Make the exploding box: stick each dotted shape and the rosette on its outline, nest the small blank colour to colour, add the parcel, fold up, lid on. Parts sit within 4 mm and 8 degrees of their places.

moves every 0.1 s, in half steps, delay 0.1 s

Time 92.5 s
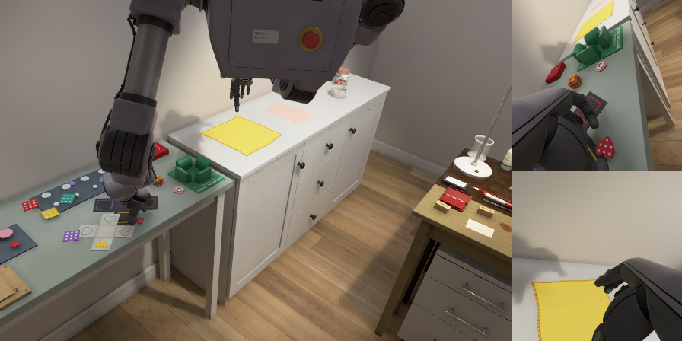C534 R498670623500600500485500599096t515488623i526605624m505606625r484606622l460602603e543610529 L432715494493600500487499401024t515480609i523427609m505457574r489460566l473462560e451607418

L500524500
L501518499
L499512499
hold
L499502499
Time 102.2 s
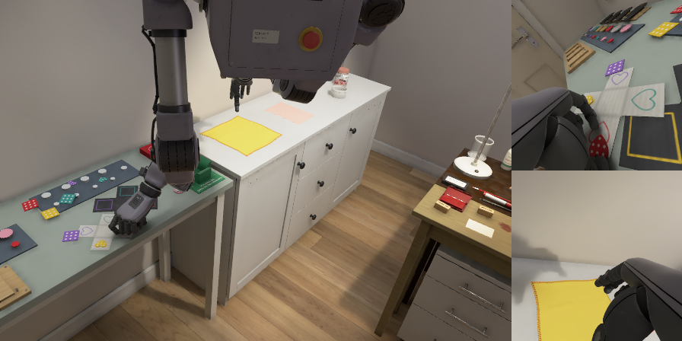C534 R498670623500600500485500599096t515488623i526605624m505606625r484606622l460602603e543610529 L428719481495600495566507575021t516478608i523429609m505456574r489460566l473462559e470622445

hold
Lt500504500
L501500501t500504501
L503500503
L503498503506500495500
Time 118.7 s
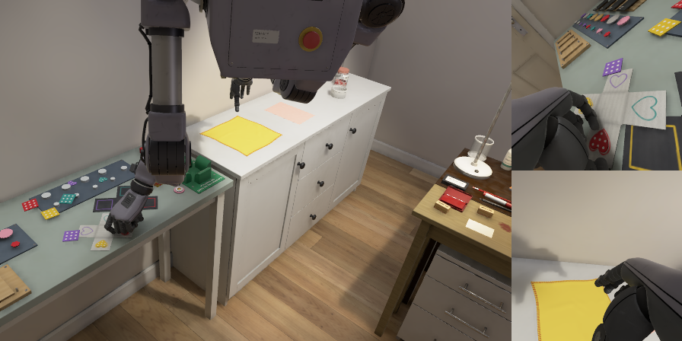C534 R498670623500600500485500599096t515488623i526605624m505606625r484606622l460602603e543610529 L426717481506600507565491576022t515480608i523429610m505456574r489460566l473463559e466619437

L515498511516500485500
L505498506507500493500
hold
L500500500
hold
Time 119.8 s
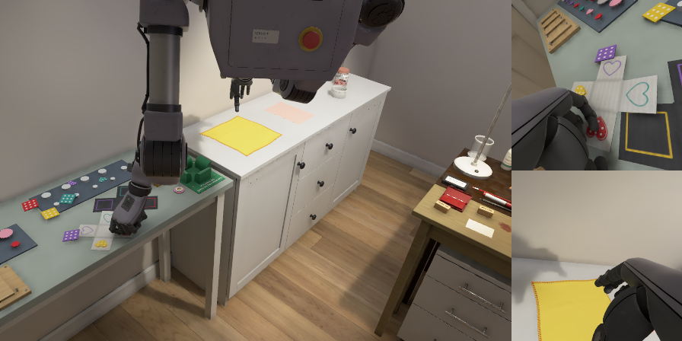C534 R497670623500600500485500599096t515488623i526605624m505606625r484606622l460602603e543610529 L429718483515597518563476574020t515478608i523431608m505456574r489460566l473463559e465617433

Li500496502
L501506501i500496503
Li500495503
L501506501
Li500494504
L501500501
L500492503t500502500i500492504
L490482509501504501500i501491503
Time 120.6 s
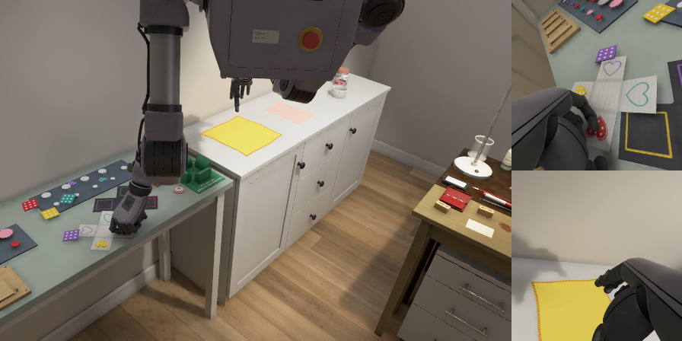C534 R498670623500600500485500599096t515488623i526605624m505606625r484606622l460602603e543610529 L429717484515597518563476574020t515478608i523430610m505456574r489460566l473463559e465617433

L475472517503508503500t500502500
L453466538504514507500i500500499
L430468556505518512500i499504498
L412478570506524516500
L402486574509528519500
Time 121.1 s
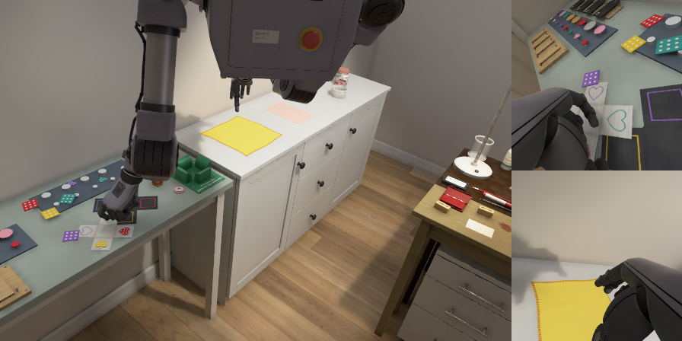C534 R498670623500600500485500599096t515488623i526605624m505606625r484606622l460602603e543610529 L418711493511597520572478566025t515480608i523425610m505456574r489460566l473463559e460618433

L402492574511528517500
L402494576511528517500
L403496575512526516500
L400498575513528518500
L399502573515528516500
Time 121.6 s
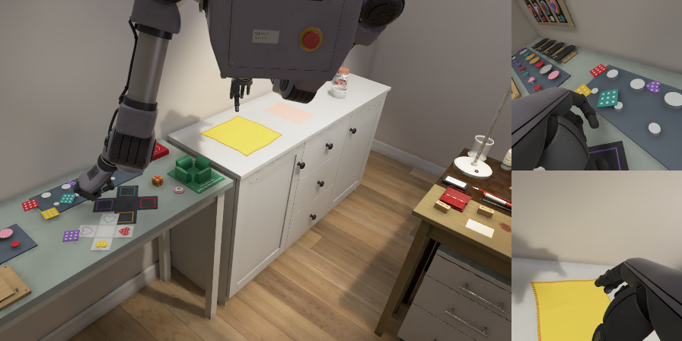C534 R498670623500600500485500599096t515488623i526605624m505606625r484606622l460602603e543610529 L393709512502596527588485544024t515480608i523426610m505456574r489460566l473463559e446620444

L403504572516526515500
L406508569515526513500
L415510561514524512500
L439514545510518508500
L462518529507510505500
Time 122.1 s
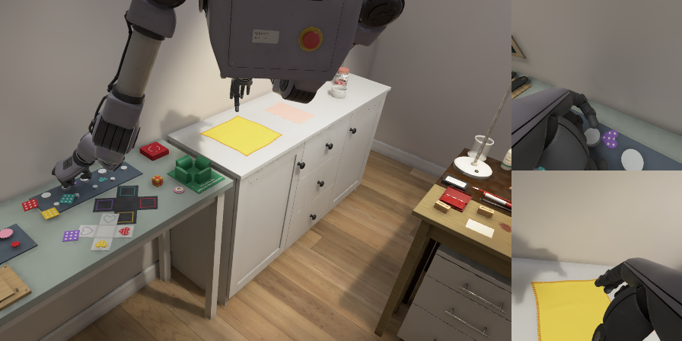C534 R498670623500600500485500599096t515488623i526605624m505606625r484606622l460602603e543610529 L369710530499592539597492522024t515480608i523426610m505456574r489460566l473463559e433620458

L484514512
L497506503501502501500
L500500500
hold
L500502500500498500500
L501512499500496500500
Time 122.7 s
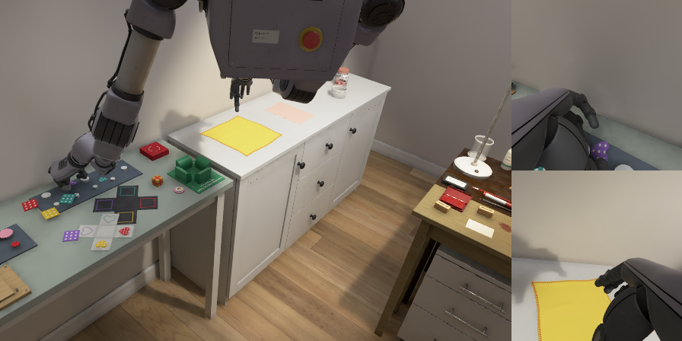C534 R498670623500600500485500599096t515488623i526605624m505606625r484606622l460602603e543610529 L366712533499591540598493518024t515480608i523426610m505456574r489460566l473463559e431620465

L501522499500494500500
L501528499
L500526500
L500518500
L500510500
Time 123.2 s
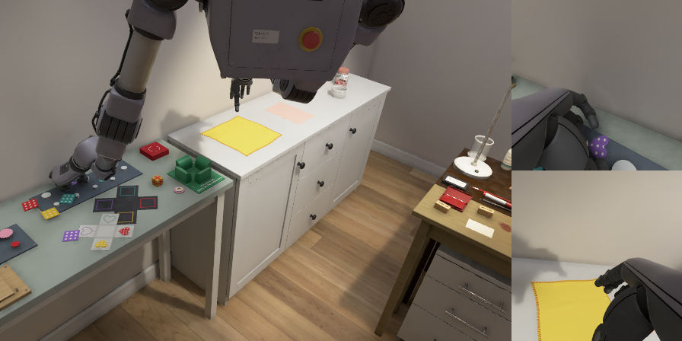C534 R498670623500600500485500599096t515488623i526605624m505606625r484606622l460602603e543610529 L366718532498591540598493521024t515480608i523426610m505456574r489460566l473463559e431621471

L501506499
hold
hold
Lt500497500i499504500
Lt500496500i499505500
Lt500496500i500501500
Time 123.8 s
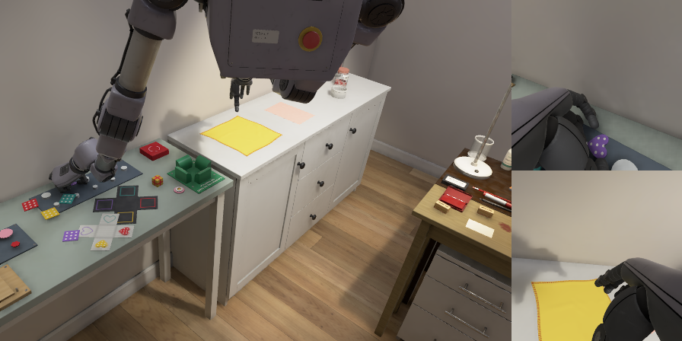C534 R497670623500600500485500599096t515488623i526605624m505606625r484606622l460602603e543610529 L365718532497592540598494521024t515480608i523427610m505456574r489460565l473463559e431621473

Lt500497500i500500499
hold
hold
Lt500499500
Lt500499500
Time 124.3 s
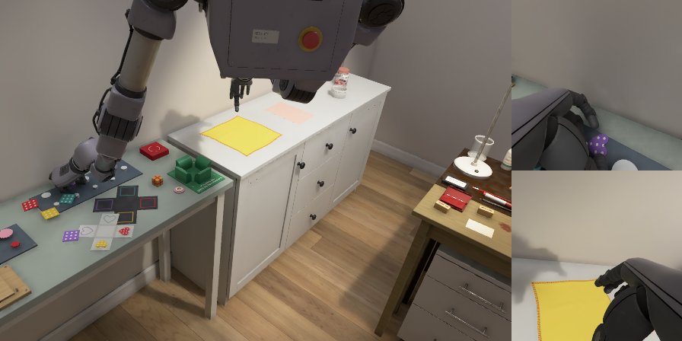C534 R497670623500600500485500599096t515488623i526605624m505606625r484606622l460602603e543610529 L365718532497592540598494521019t515475608i523427610m505456574r489460565l473463559e431621473

Lt500499500
Lt500499500
Lt500499500
Lt500499500
Lt500499500
Lt500499500
hold
Lt500502500
Lt500501499i500503499m500500499r500500499
Lt500499499i499505499m500500497r500500497l500500498
hold
Lm500500497r500500497l500500497
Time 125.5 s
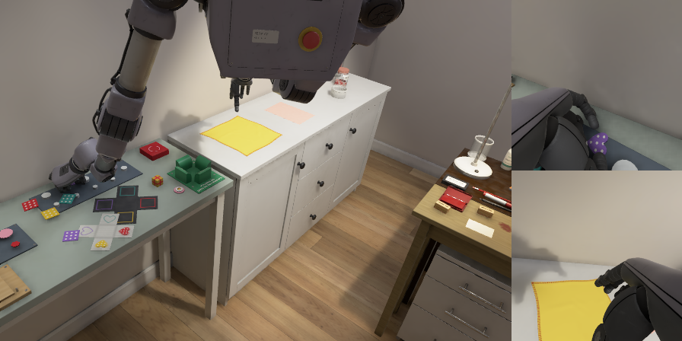C534 R497670623500600500485500599096t515488623i526605624m505606625r484606622l460602603e543610529 L365718532497592540598494521017t516474608i523427610m505456573r489460564l473463559e431621473

Lm500500497r500500497
Lm500500497l500500498
Lt500499500m500500497r500500497l500500498
L503502500500500500500i500504499m500500497l500500498
Lm500500497r500499497l500499498
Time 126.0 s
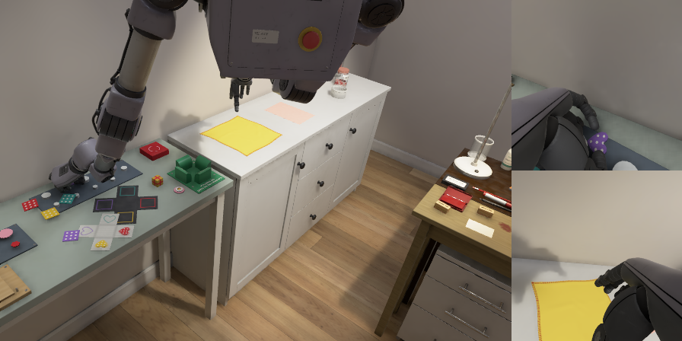C534 R497670623500600500485500599096t515488623i526605624m505606625r484606622l460602603e543610529 L365718532497592540598494521015t516472607i523429610m505456568r489459560l473463555e431620473

Lt500499500i500504499m500500497
Li500504499m500499498r500499498l500499499
Lt500498499i500503499l500499499
hold
Lt500498500l500499499
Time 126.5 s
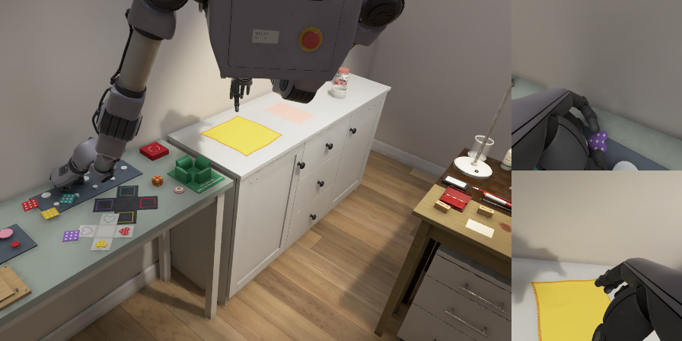C534 R497670623500600500485500599096t515488623i526605624m505606625r484606622l460602603e543610529 L365719532497592540598494521011t516470607i523434608m505455564r488458558l473461553e431620473

Li500501500
Lt500502501i500499501m500501503r500500502l500500501
Lt500506501i500497501m500500506r500501505l500501505
Lt500508501i501495501m500500506r500501504l500502507
Lm500500506r500503505
Lm500501505r500502505
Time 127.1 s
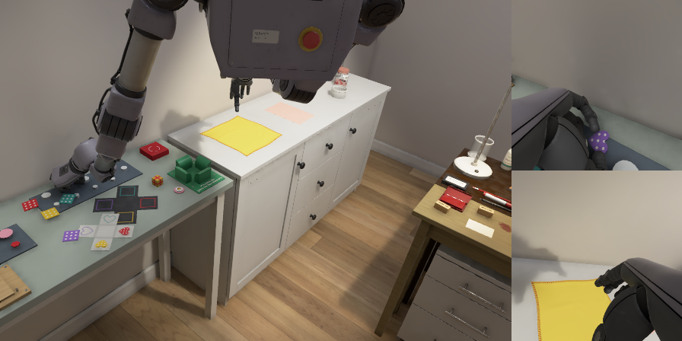C534 R498670623500600500485500599096t515488623i526605624m505606625r484606622l460602603e543610529 L365719532497592540598494521015t516474608i523432609m505456569r489459561l473462557e431620473

L501500501499500499500r500501505
L497500503487500498500t500501500r500500504
L496500504479498498500r500498504
L497502506483498496500i500500501r500499501
Lr500499499
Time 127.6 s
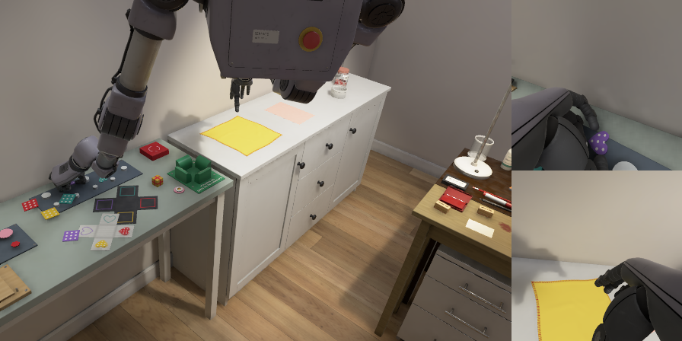C534 R498670623500600500485500599096t515488623i526605624m505606625r484606622l460602603e543610529 L364719532498594533597495522019t516477608i523430609m505457574r489461567l473462559e431620476

hold
Lt500500501
Lt500498501i500502500
Lt500495501i500505500
Li500505500
Li500500499
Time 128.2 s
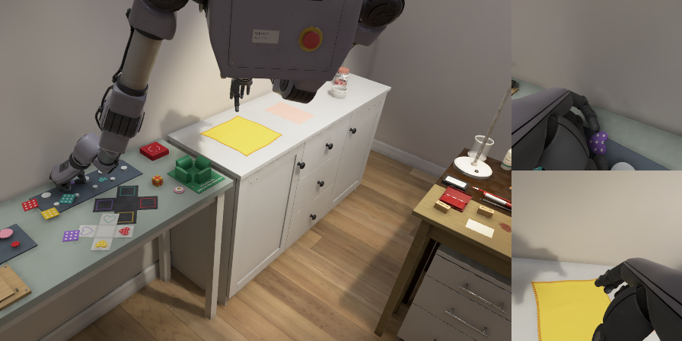C534 R498670623500600500485500599096t515488623i526605624m505606625r484606622l460602603e543610529 L364719533499595530597494522016t516475608i523431610m505457574r489460567l473462559e431620477

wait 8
Lt500502500i500501500
Lt500500499i500504499m500500498r500500498l500500499
Lt500499499m500500497r500500497l500500497
Lt500498500i500504499m500500497r500500497
L501502499t500497500i500504499m500500497r500500497
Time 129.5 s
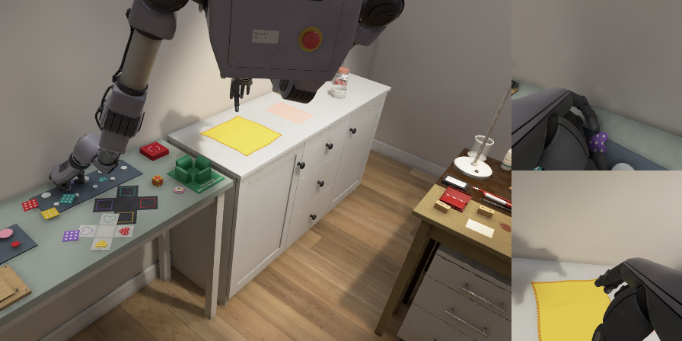C534 R497670623500600500485500599096t515488623i526605624m505606625r484606622l460602603e543610529 L364719533499595530597494522015t516474607i523431609m505457572r489460564l473462557e431620477

Lm500500497r500500497l500500498
Lm500500497r500500497l500500498
Lt500498500i500503499
Lt500499500i500501500m500500501r500500501l500500501
Lt500501500i500499500m500500502r500500502
hold
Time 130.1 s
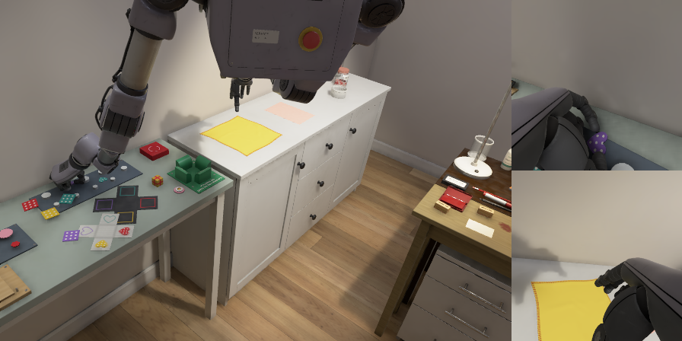C534 R498670623500600500485500599096t515488623i526605624m505606625r484606622l460602603e543610529 L364719533499595530597494522014t515473608i523432610m505457569r489460561l473463555e431620477

Lt500502500i500498500
hold
Lt500502501
Lt500502501
L500500500500502503500
L501498501498512504500t499503501
L501496501498518507500
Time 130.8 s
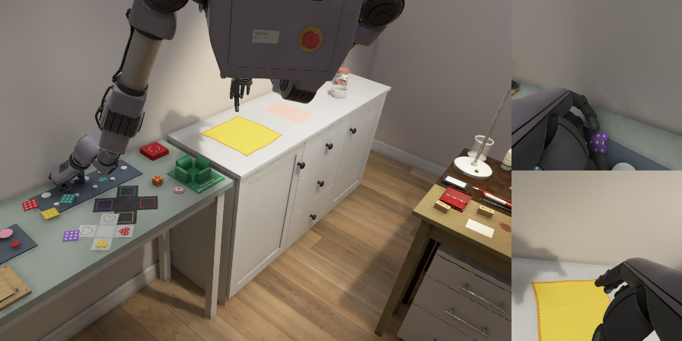C534 R498670623500600500485500599096t515488623i526605624m505606625r484606622l460602603e543610529 L364719532498596530598495521017t516475607i523430610m505457570r489460562l473462556e431620477

L500498500500514506500
L500502503500506503500t501500500
L500502503t500499500
L501502501
Lt500500501m500500503r500500503l500500502
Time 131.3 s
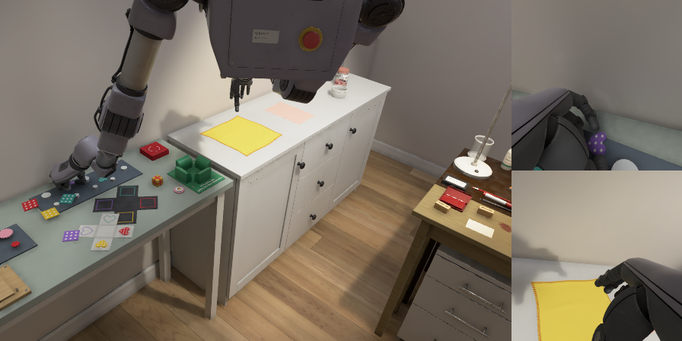C534 R498670623500600500485500599096t515488623i526605624m505606625r484606622l460602603e543610529 L364719533498596529599498513018t516476608i523430610m505457570r489460562l473462556e431620476

Lt500497501i500504500m500500504r500500504l500500503
Lt500496501i500505500r500500503l500500503
Li500505500
Li500505500
Li500500499
hold
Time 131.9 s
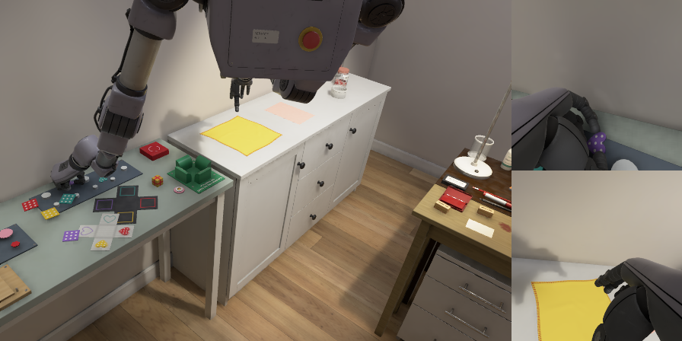C534 R498670623500600500485500599096t515488623i526605624m505606625r484606622l460602603e543610529 L364719533498596529599498513013t516473608i523434610m505457574r489460566l473462559e431620476

L501504499t500501500i500503499
Lt500499499i500506498m500500497r500500497l500500498
hold
Lt500497499m500500497r500500497l500500497
Lt500497500i500505499m500500497r500500497
Lm500500497l500500498
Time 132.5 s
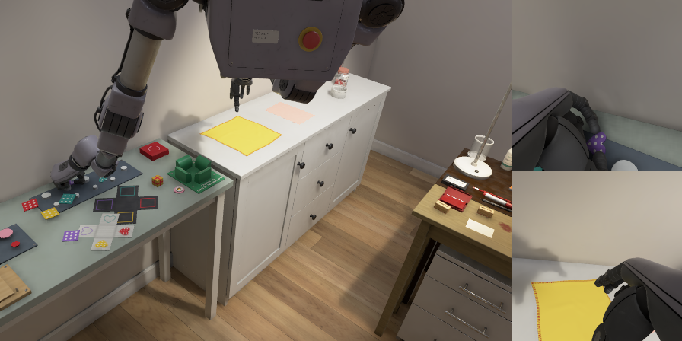C534 R497670623500600500485500599096t515488623i526605624m505606625r484606622l460602603e543610529 L364719533498596529599498513013t516474607i523435609m505457571r489460563l473462557e431620476

Lm500500497r500500497l500500498
L501500499
L503496497m500500497r500499497l500500498
L501488499
L500480500i500503499m500499498r500499499l500499499
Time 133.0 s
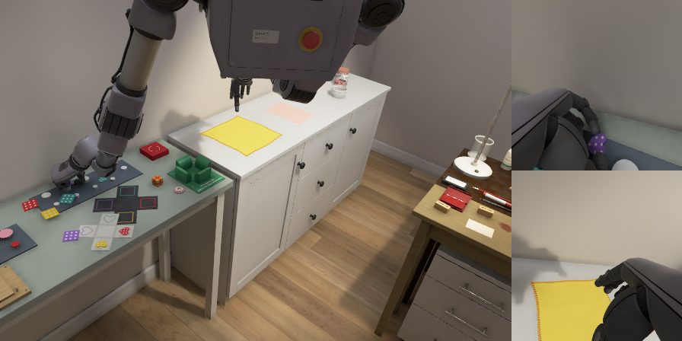C534 R498670623500600500485500599096t515488623i526605624m505606625r484606622l460602603e543610529 L364718533498596529599498513013t515474608i522436610m505456567r488459559l473462554e431620475

L499474499496502501500t501498499i500502499m500499500r500499501
L502476493490506501500m500500501r500500502
L504476483482516501500m500500502l500499501
L507478475470526503500t500498499l500500501
L507478464460534504500
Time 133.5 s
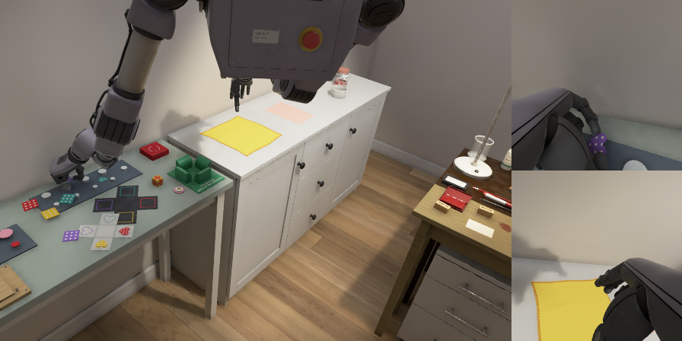C534 R498670623500600500485500599096t515488623i526605624m505606625r484606622l460602603e543610529 L365713531499597523600499508013t516474608i522436610m505456567r488459560l473461554e431620468

L510478461455538504500
L510480458452542501500
L512484457452542498500
L510488455452544495500
L512490454451544494500
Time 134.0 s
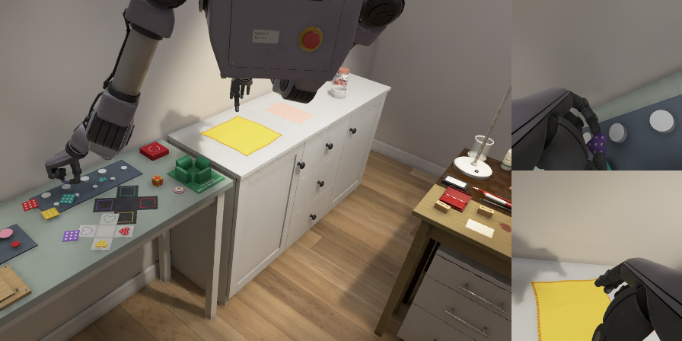C534 R498670623500600500485500599096t515488623i526605624m505606625r484606622l460602603e543610529 L367707518498598481596497471013t515474608i522436610m505456567r488459560l473462554e429619459

L513490455452544492500
L513492455452544489500
L513492455452546487500
L513492455452546487500
L515492457454548485500
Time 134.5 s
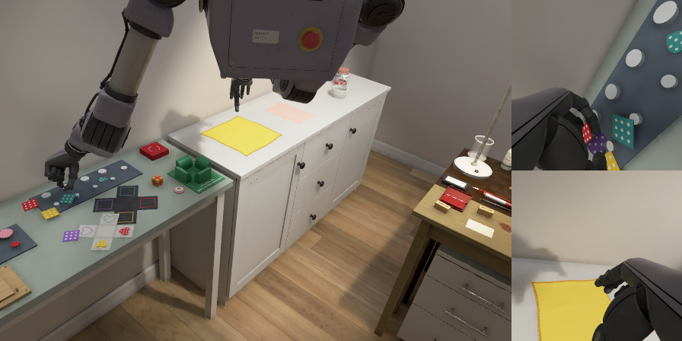C534 R498670623500600500485500599096t515488623i526605624m505606625r484606622l460602603e543610529 L370705507491585448580474445013t515474608i522436610m505456567r488459560l473462554e429618455

L515494460456548481500
L515494460457548480500
L513494461456548478500
L513496464459548476500
L513498467460550474500
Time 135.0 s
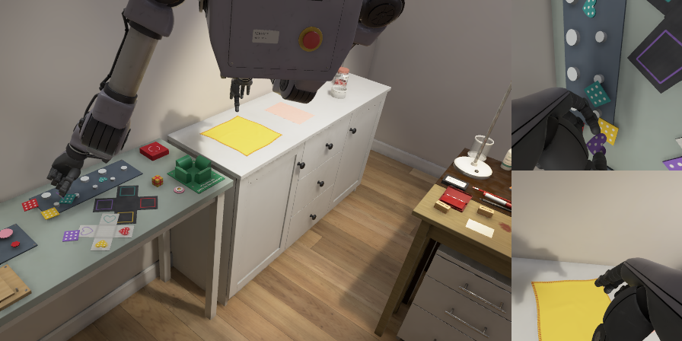C534 R498670623500600500485500599096t515488623i526605624m505606625r484606622l460602603e543610529 L373702494473560424543437435013t515474608i522436610m505456567r488459560l473462554e429618453

L513500467462550473500
L514502468463550471500
L513502472463552469500
L513500472465552467500
L514502477466552466500
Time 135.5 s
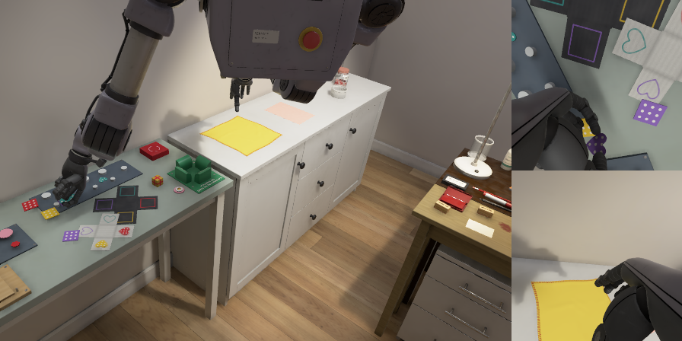C534 R498670623500600500485500599096t515488623i526605624m505606625r484606622l460602603e543610529 L376701486451544424497413452013t515474608i522436610m505456567r488459560l473462554e430618452

L514504477468552465500
L514506479469552460500
L514508482471552459500
L515510484473552459500
L518512487476552459500
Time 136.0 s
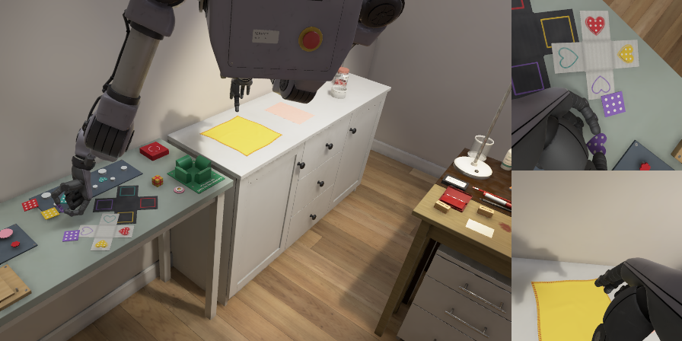C534 R498670623500600500485500599096t515488623i526605624m505606625r484606622l460602603e543610529 L378703481433544440452413488013t515474608i522436610m505456567r488459560l473462554e431619452

L518512487476554456500t502496499i500505498
L520510490477556454500m500500499
L520510492481554452500t501495499r500500499l500499499
L522510491482554451500m500500498r500499498l500499498
L523510493485554451500
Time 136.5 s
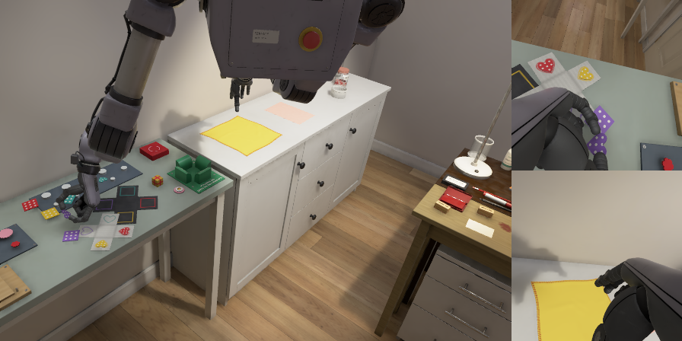C534 R498670623500600500485500599096t515488623i526605624m505606625r484606622l460602603e543610529 L383706479431562463428439533013t516474609i522436610m505456567r488459559l473461554e433619452

L527510494487554450500m500500498
L530512494488552449500r500500499
L531512493490554447500
L533514494491550449500
L534514493492548450500
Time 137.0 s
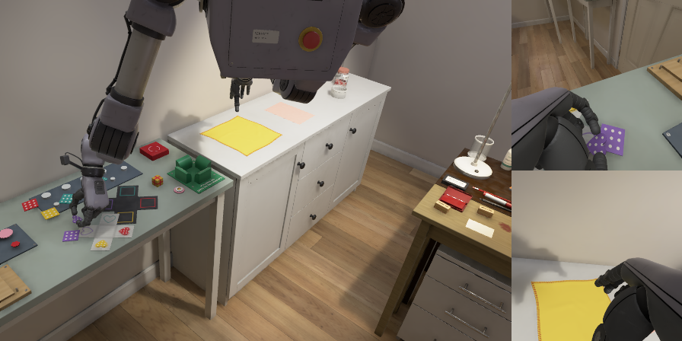C534 R498670623500600500485500599096t515488623i526605624m505606625r484606622l460602603e543610529 L392710478452586484434477572013t515474609i522436610m505456564r488458557l472461553e434619451

L527514497496536460500
L519516497498526472500
L510512499499514484500
Lt502496498i500504498m500500501r500500501
Lm500500502r500500502l500500501
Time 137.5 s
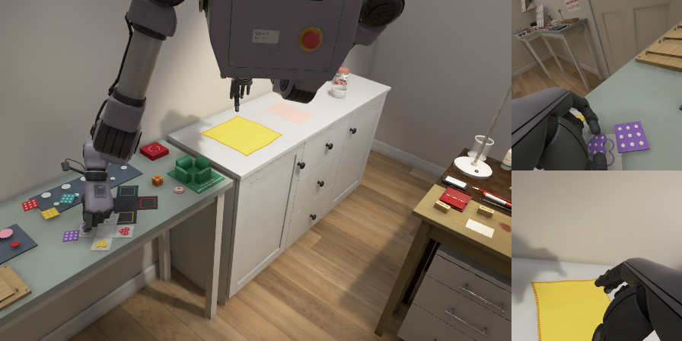C534 R498670623500600500485500599096t515488623i526605624m505606625r484606622l460602603e543610529 L398714478474596490450495587013t515474609i522436610m505456564r488458557l472461552e435620452

L499500501t501497499r500501502
Lm500500502r500501502l500501502
L497508500
L496518498
L496524498
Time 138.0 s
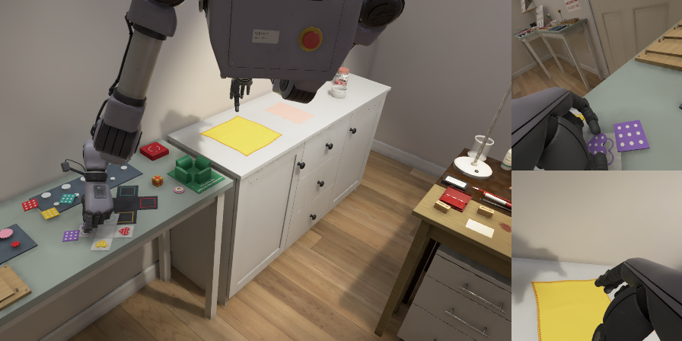C534 R498670623500600500485500599096t515488623i526605624m505606625r484606622l460602603e543610529 L397715478474596490450495587013t516474609i522436610m505456567r488459560l473461554e436620453

L499520499
L500516500
L500512500i500503499m500500501
Lt501498499i500502499
L500502500t500501500i500499500m500500499
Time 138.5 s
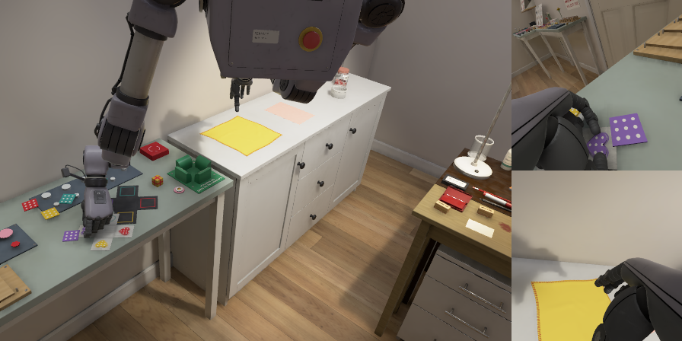C534 R498670623500600500485500599096t515488623i526605624m505606625r484606622l460602603e543610529 L397719478474596490450495587013t516474609i522436610m505456568r488459560l473462555e436621457

Lm500500499
Li500499500
Lt500502500i500498500m500500501
Lt500503500i500497500
Lt500505500i501494500m500500502r500500501l500500501
Lt500503500m500501504r500501503l500501503
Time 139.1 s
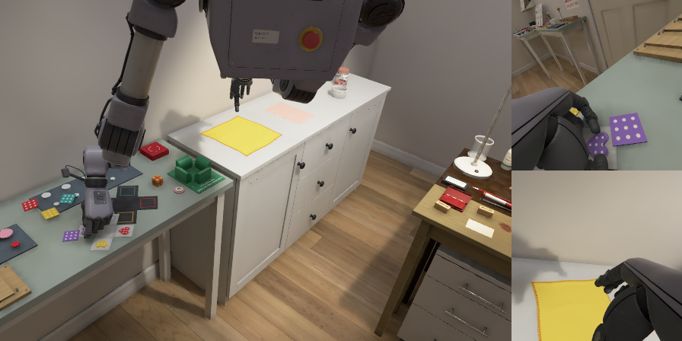C534 R498670623500600500485500599096t515488623i526605624m505606625r484606622l460602603e543610529 L397719478474596490450495587017t516477609i523434610m505456568r488459560l473462555e436621458

Lt500501500m500501505r500501504l500501504
Lr500501504
Lt500499500m500500503r500500503l500500502
hold
Lr500500501l500500501
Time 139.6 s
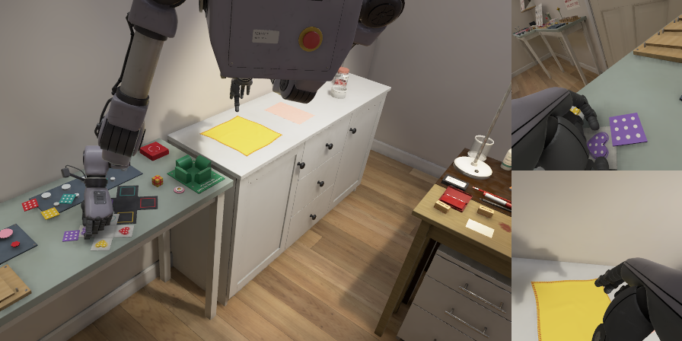C534 R498670623500600500485500599096t515488623i526605624m505606625r484606622l460602603e543610529 L397719478474596490450495587021t516479609i523429610m505457574r489460565l473462559e436621458

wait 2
L500496500
L500490500
L498488507507504505500
L498490518518506511500
L498494524525508515500
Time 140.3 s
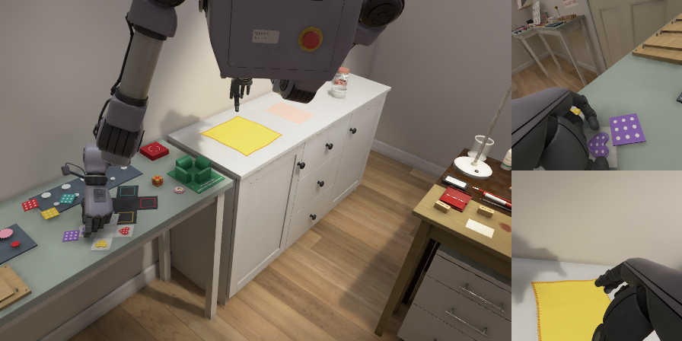C534 R498670623500600500485500599096t515488623i526605624m505606625r484606622l460602603e543610529 L397717479472596494452491587021t516479609i523429610m505457574r489460566l473462560e436621455

L497498527528510515500
L498500521522508512500
L500498511
hold
hold
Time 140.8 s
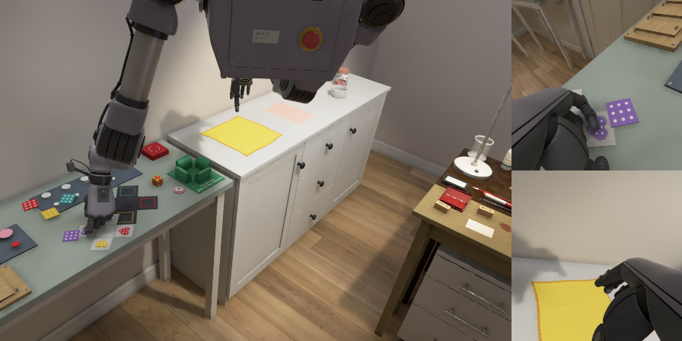C534 R498670623500600500485500599096t515488623i526605624m505606625r484606622l460602603e543610529 L396717484463592511458473587021t516479609i523429610m505457574r489460566l473462560e439620447

L500502497
L499506499
L500508500
L500510500501500501500
L500512500
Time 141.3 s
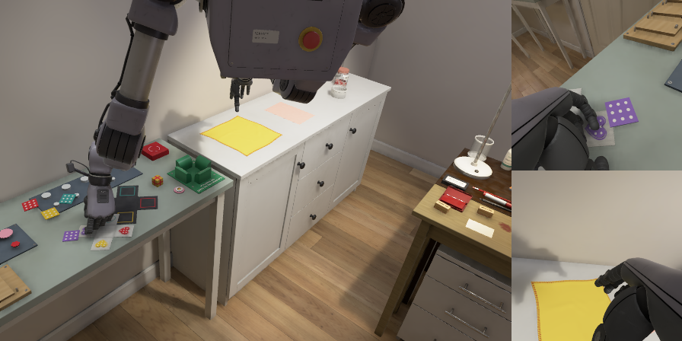C534 R498670623500600500485500599096t515488623i526605624m505606625r484606622l460602603e543610529 L396718484463592511458473587021t516479609i523429609m505457574r489460566l473462560e439620448

Li500499501
hold
Li500496503
Li500496504
Li500495504
L501508504
Li500495505
L500502503i500494505
L501496504t500502500i501492505
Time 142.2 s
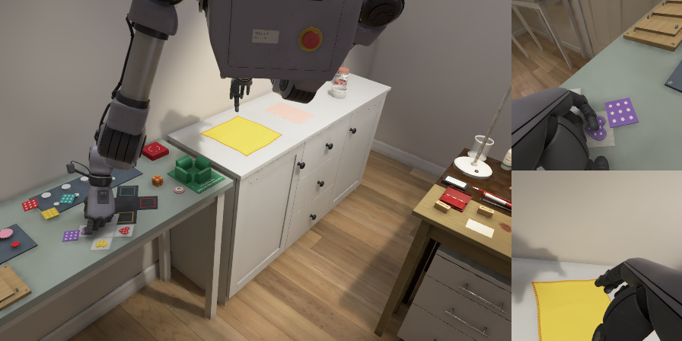C534 R497670623500600500485500599096t515488623i526605624m505606625r484606622l460602603e543610529 L396718484462592510458473587020t516479609i523431608m505457574r489460566l473462560e439620448

L501488510501492499500i501492504
L499480520500480497500i501493502
L495472539500458492500
L495472556500440489500i500503498
L494478571501426486500i500505497
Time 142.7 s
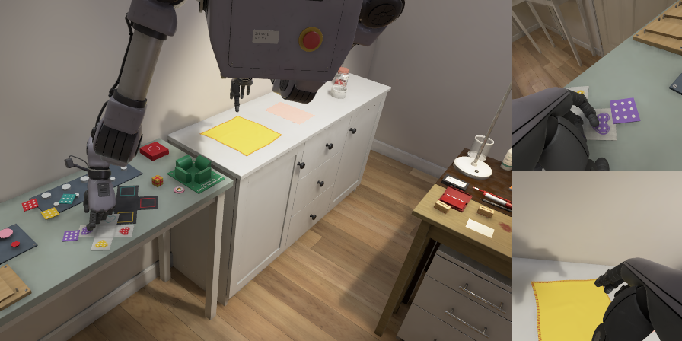C534 R498670623500600500485500599096t515488623i526605624m505606625r484606622l460602603e543610529 L396715487463593507450474583026t516480609i524422613m505457574r489460566l473462560e435620450

L495486575502420485500
L492490578504416483500
L492490578506416483500
L492492578511416485500
L492496575512416486500
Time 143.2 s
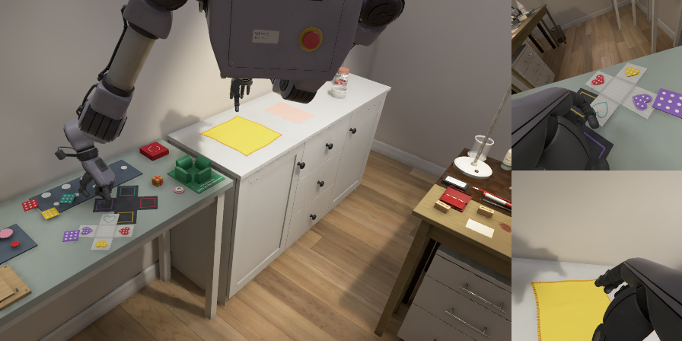C534 R498670623500600500485500599096t515488623i526605624m505606625r484606622l460602603e543610529 L395710506479597487405483526024t516481609i523427610m505457574r489460566l473462560e422617468

L488498576512416489500
L485498579515418492500
L481500583517416495500
L479502581516418496500
L480506578517422498500
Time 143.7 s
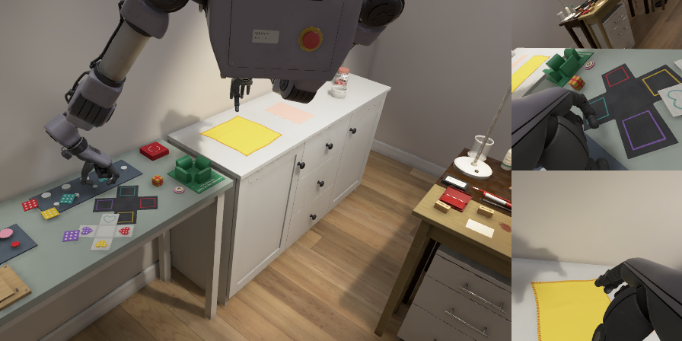C534 R498670623500600500485500599096t515488623i526605624m505606625r484606622l460602603e543610529 L393710526497599489412492454024t516481609i523427610m505457574r489460566l473462560e415612475

L481508571516430499500
L488514549513448502500
L493516531508466503500
L497512514
hold
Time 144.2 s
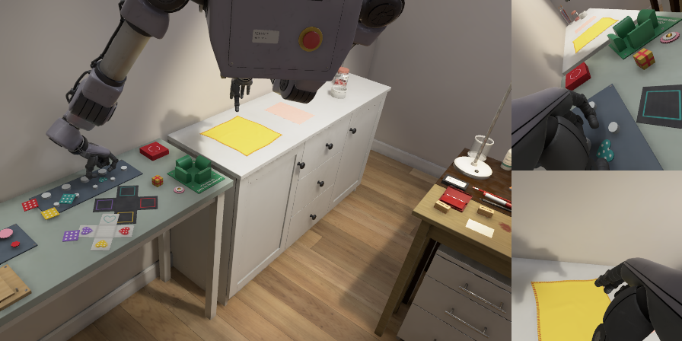C534 R498670623500600500485500599096t515488623i526605624m505606625r484606622l460602603e543610529 L389711541501600499445500416024t516481609i523427610m505457574r489460566l473462560e415612476

hold
L501500499500500500500
hold
hold
L499514501
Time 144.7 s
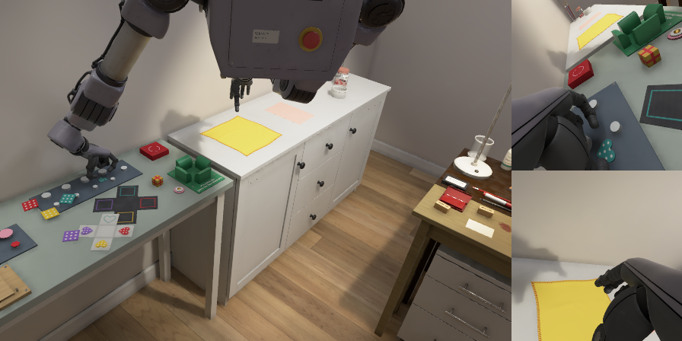C534 R498670623500600500485500599096t515488623i526605624m505606625r484606622l460602603e543610529 L389712542500600500449500414024t516481609i523427610m505457574r489460566l473462560e416613477

L497526500
L498528504
L499524501
L500518500
L501510499
